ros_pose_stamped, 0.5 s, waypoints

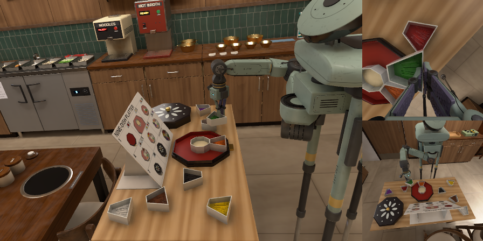R 508 -322 111, 0 0 -100, -78 -62 0, 3. Base. Camera 528 910 731, 13 -88 -46, -99 -10 -10
pose: {position: {x: 0.5081, y: -0.3217, z: 0.1112}, orientation: {x: -0.900, y: 0.435, z: -0.003, w: 0.000}}
gripper: {position: 0.0026}
base: {forward: 0.0000, left: 0.0000, turn_left: 0.000}

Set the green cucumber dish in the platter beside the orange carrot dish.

pose: {position: {x: 0.5221, y: -0.2528, z: 0.0998}, orientation: {x: -0.926, y: 0.378, z: -0.003, w: 0.007}}
gripper: {position: 0.0000}
base: {forward: -0.0002, left: -0.0001, turn_left: 0.000}
